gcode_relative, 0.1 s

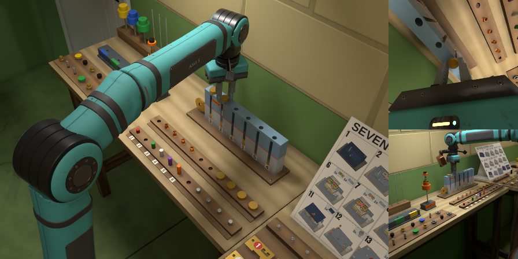R 709 10 137, 0 1 -100, -78 62 1, 24. Camera -64 -468 885, 57 44 -70, 60 -80 -1

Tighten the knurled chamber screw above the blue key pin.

G91 G1 X0.5 Y0.1 Z0.0 A0.1 B0.2 C11.4 S33.7
